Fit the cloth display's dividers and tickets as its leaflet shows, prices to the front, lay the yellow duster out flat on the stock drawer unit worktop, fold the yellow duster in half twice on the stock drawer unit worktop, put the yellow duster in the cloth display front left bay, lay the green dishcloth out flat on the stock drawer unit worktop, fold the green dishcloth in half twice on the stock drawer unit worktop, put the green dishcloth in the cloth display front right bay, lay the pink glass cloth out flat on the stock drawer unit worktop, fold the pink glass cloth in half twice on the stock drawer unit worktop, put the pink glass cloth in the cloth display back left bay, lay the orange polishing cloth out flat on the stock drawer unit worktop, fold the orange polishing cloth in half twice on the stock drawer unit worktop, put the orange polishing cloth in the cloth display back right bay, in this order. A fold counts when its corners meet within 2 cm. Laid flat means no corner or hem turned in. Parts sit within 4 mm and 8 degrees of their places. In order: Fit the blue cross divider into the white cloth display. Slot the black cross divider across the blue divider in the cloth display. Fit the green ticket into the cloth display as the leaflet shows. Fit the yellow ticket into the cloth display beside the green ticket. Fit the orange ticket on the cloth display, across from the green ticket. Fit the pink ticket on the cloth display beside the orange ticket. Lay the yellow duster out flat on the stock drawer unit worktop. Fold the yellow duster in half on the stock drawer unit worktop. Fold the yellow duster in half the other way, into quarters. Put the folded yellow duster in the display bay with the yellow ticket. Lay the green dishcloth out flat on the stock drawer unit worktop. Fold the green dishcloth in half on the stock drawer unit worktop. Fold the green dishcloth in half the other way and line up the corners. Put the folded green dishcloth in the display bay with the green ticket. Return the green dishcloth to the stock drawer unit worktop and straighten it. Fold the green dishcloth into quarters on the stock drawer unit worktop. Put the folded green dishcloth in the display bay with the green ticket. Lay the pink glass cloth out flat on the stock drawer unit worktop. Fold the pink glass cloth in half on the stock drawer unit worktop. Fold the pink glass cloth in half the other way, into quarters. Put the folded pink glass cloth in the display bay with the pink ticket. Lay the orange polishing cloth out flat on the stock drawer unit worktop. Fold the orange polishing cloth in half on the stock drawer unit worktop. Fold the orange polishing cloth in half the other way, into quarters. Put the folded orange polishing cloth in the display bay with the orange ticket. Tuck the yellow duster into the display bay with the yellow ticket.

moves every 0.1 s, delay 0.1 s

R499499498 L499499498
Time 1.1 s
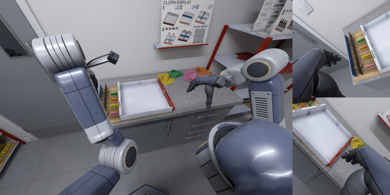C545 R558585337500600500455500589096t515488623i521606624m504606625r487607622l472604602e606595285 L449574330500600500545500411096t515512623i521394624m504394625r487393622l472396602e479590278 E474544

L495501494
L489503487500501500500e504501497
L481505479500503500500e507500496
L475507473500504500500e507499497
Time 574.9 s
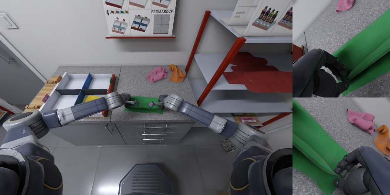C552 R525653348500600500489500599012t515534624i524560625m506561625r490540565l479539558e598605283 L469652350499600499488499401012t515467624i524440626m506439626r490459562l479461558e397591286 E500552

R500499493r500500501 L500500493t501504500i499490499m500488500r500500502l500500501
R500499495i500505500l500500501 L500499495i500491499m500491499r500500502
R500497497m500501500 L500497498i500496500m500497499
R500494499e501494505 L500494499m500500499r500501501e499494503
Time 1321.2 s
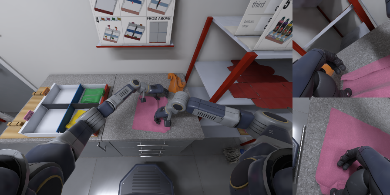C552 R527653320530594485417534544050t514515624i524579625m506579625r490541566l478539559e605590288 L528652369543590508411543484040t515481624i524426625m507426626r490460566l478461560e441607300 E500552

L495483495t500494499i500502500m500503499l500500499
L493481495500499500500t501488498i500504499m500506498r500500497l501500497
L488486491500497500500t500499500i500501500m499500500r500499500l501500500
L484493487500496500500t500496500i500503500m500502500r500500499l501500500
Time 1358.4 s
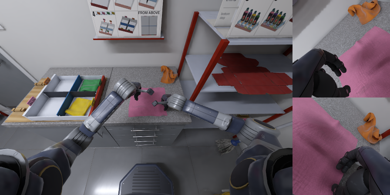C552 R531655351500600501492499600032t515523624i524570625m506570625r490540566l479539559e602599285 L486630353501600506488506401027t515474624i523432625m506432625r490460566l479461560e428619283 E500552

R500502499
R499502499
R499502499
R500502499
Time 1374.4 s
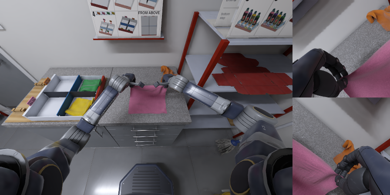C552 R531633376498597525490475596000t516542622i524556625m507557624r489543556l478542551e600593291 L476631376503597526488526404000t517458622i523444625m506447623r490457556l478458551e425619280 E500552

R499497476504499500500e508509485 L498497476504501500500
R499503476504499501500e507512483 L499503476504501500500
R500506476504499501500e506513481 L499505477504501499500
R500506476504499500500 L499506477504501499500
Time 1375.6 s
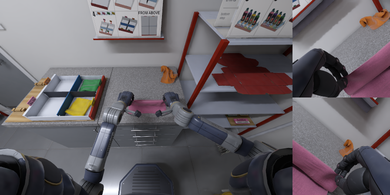C552 R531643351494591541487458590000t516542622i524556625m507557624r489543556l478542551e605609264 L475641350507591542485542411000t517458622i523444625m506447623r490457556l478458551e454633233 E500552

R499505495 L499505495
L498502498500500500500
hold
hold
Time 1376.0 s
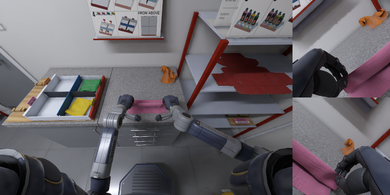C552 R531645349494591542487458590000t516542622i524556625m507557624r489543556l478542551e605610263 L475643349507590543485543411000t517458622i523444625m506447623r490457556l478458551e457633230 E500552

hold
hold
R500499499 L500500499
R500497502 L500498502
R499494506499500500500 L500495506499500500500
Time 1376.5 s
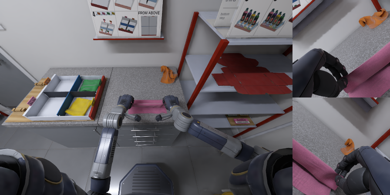C552 R531644349494591542487458590000t516542622i524556625m507557624r489543556l478542551e605610263 L475643349507590543485543411000t517458622i523444625m506447623r490457556l478458551e456633231 E500552

R499491512498500500500 L499492511497500500500
R498488517497501499500 L498490516496499501500
R498486520496501499500 L498488519496499501500
R499486521496501499500 L499488521496499500500
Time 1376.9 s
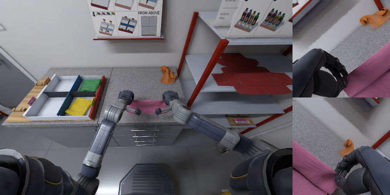C552 R531640356495593538488462592000t516542622i524556625m507557624r489543556l478542551e604606272 L475639356505592538486538409000t517458622i523444625m506447623r490457556l478458551e435633248 E500552

R500489522496501499500 L501489522496499500500
R500492523495500500500e497482528 L502491523495500501500
R500494523495500500500e497480527 L501493524495500501500
R500494524495500499500e494482524 L500494524495500500500
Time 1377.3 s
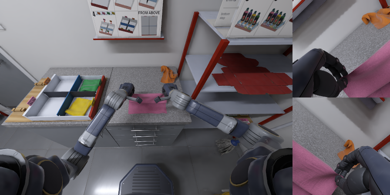C552 R531636367496595530488469594000t516542622i524556625m507556624r489543556l478542551e603599284 L475636366504595531486531406000t517458622i523444625m506447623r490457556l478458551e425626268 E500552

R500497524495500499500e492485522 L499497523495500500500
R499502523495500500500e491487521 L499502523495500501500
R499506522495500500500 L499506523495500501500
R500508522495500499500 L500508522495500501500
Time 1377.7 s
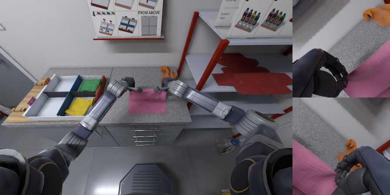C552 R530637377497598522488478597000t516542622i524556625m507556624r489543556l478542551e599593292 L475637376503597523486523404000t517458622i523444625m506447623r490457556l478458551e423618281 E500552

R500507519495500499500 L500507519495500501500
R500505514496500500500 L500505514496500500500
R500502508 L500502508
R500500502500500500500
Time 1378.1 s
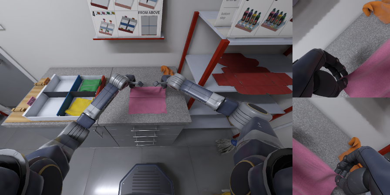C552 R530640383498599516488484598000t516542622i524556625m507556624r489543556l478542551e595590297 L475639383503599517486517402000t517458622i523444625m506447623r490457556l478458551e424614287 E500552

hold
hold
hold
L499500499
hold
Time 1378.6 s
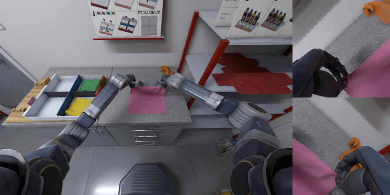C552 R530640384498599516488484598000t516542622i524556625m507556624r489543556l478542551e595590297 L475639383503598517486517403000t517458622i523444625m506447623r490457556l478458551e424614287 E500552

L499500499
hold
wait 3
R499496494501500500500 L500497493501500500500
R499493488503500500500 L500493487503500500500
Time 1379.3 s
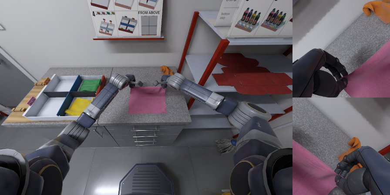C552 R530640384498599516488484598000t516542622i524556625m507556624r489543556l478542551e595590297 L475640383503598517486517403000t517458622i523444625m506447623r490457556l478458551e424614287 E500552

R500491481504500500500e509503490 L499491481504500500500
R500491476505500501500e511505486 L499491477505500499500
R500492475506500501500 L499492475506500499500
R500495475506500500500 L499495474506500499500
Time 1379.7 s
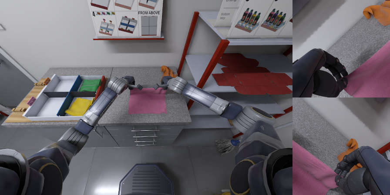C552 R530637377497598522488478597000t516542622i524556625m507556624r489543556l478542551e599593292 L475637376503597523486523404000t517458622i523444625m506447623r490457556l478458551e423619280 E500552

R500500475505500500500 L499500475505500499500e501515472
R500505475505500501500 L500505475505500499500
R500507475506500501500e506516477 L500507475505500500500
R500507474506500500500e505515476 L500507476505500500500
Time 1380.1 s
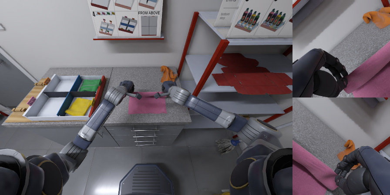C552 R531637365496595532488468594000t516542622i524556625m507556624r489543556l478542551e603601280 L475637364505595532486533406000t517458622i523444625m506447623r490457556l478458551e426628262 E500552

R500509476505500500500 L499510477505500499500
R500512478504500501500 L500513477505500499500
R500515479504500501500 L501515478504500499500
R500515480504500500500 L501514481504500499500
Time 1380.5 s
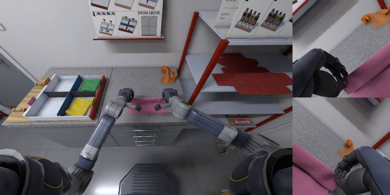C552 R531642356495592539489461591000t516542622i524556625m507556624r489543556l478542551e604609269 L475642355506592539487540409000t517458622i523444625m506447623r490457556l478458551e442634241 E500552

R499512484 L500511485503500500500
R500508489501500500500 L500508489502500500500
R499504494 L499505494
R499501498 L498502497
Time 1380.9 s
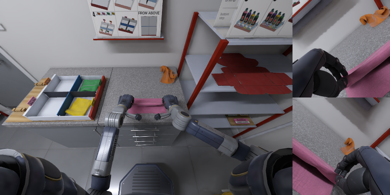C552 R530646350495591542489458590000t516542622i524556625m507556624r489543556l478542551e603612263 L475646350506590543487544411000t517458622i523444625m506447623r490457556l478458551e458632231 E500552

hold
hold
R500500499501500500500
hold
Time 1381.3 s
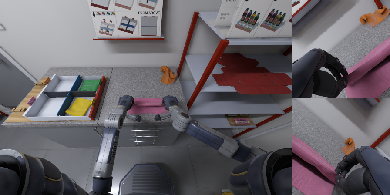C552 R531647350495591542489458590000t516542622i524556625m507556624r489543556l478542551e603612262 L475646350506590543487543411000t517458622i523444625m506447623r490457556l478458551e459632230 E500552

L500499499
R499499499 L500499499
hold
hold
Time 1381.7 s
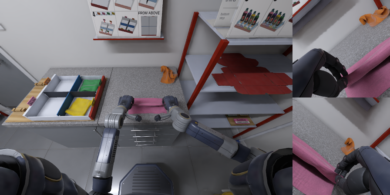C552 R530647350495590543489457590000t516542622i524556625m507556624r489543556l478542551e603612262 L475646350506590543487543411000t517458622i523444625m506447623r490457556l478458551e459632230 E500552

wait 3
R500502497501499500500 L500501497501501500500
R500504495 L500504494502502500500
R500507494502498500500 L500506492502502500500
R499508492502497501500 L499508491502502500500
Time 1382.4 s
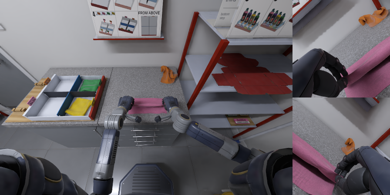C552 R531648349494590544488456589000t516542622i524556625m507556624r489543556l478542551e604612260 L475647348507589544485545412000t517458622i523444625m506447623r490457556l478458551e462631227 E500552

R500509491 L498509490502502500500
R500509492501499500500 L499509491501502499500
R499507493 L499507493
R499504495 L499504495500501500500
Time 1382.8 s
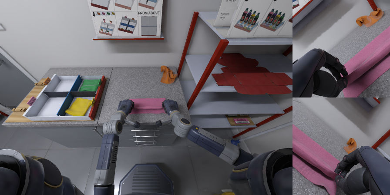C552 R531652346493589545486454588000t516542622i524556625m507556624r489543556l478542551e604613256 L475651345509588546483547413000t517458622i523444625m506447623r490457556l478458551e464629222 E500552

R499501497 L499502497
hold
hold
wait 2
R500500496 L499499496t501487495
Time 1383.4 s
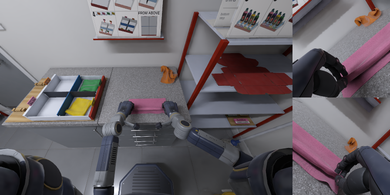C552 R530653345493589545486454588000t516542622i524556625m507556624r489543556l478542551e604613255 L475652344509588546483547413000t517458622i523444625m506447623r490457556l478458551e464629222 E500552

R500500493t501508497i499495498m499495498r500499501l501499501 L499500493t500491497i499506498m500503499r500501502l501501501
R501500491t500496501i500503500m500502500r500498504l501498505 L500501490t499503500i500498500m500494501r500503503l501501502
R502501489t499490502i500505501m500505501r500499506l501498507 L500501489t499509502i500496501m501492502r500502508l501502504
R502501488t499485502i500510501m500510501r500499505l500499504 L499500488t498516502i500490501m501487502r500501505l501502507
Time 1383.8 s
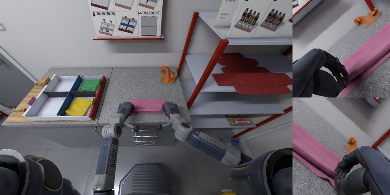C552 R531653342493589545486454588001t516541622i523557624m506557624r490541559l479540554e605613253 L475652341509588546483547413000t516459622i523443625m506444624r490459559l478459553e465628219 E500552

R502499489r500500502l500500502 L499499489r500500503
R501496490m500505500r500500502l500500502 L500496489t500507501r500500502
R499499499t500499500i500501500m500501500r500500502 L499500499t500501500i500499500m500499500
Lr500500502
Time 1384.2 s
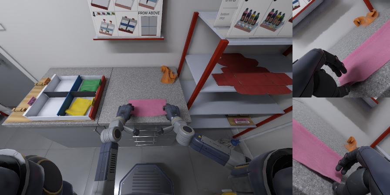C552 R532653339493589545486454588024t515527624i524566626m506566625r490541564l478540559e606612251 L475652338509588546483547413024t515473625i523434626m507433626r490460564l479461559e467626216 E500552

R499501502r500500502l501499501 Lr500500502
hold
Rr500499501
hold
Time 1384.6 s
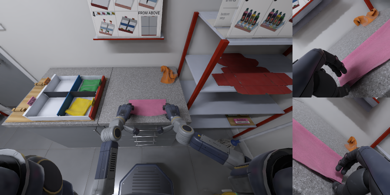C552 R532653339493589545486454588023t515528624i524566626m506566625r490541566l479539560e606612251 L475652338509588546483547413023t515472624i523434626m507434626r490460566l479461559e467627216 E500552

Le494502500
Le485504500
Le480504501
Le480504501
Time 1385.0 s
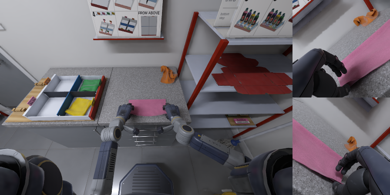C552 R532653340493589545486454588023t515528624i524566626m506566625r490540566l479539560e606612251 L475652338509588546483547413023t515472624i523434626m507434626r490460566l479461559e464627216 E500552

Le481504502
Le481503502
Le482502503
Le483502503
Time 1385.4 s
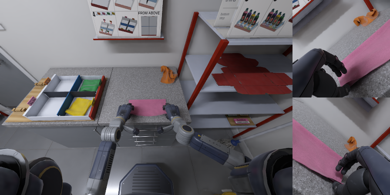C552 R532653340493589545486454588023t515528624i524566626m506566625r490540566l479539560e606612251 L475652338509588546483547413023t515472624i523434626m507434626r490460566l479461559e455629216 E500552

R499500499 Le484502503
Le485502503
Le485501504
Le486501504
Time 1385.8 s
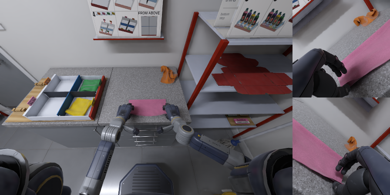C552 R532653339493589545486454588023t515528624i524566626m506566625r490540566l479539560e606612251 L475652338509588546483547413023t515472624i523434626m507434626r490460566l479461559e446630218 E500552

Le486501504
Le486500504
Le486500504
Le486500505
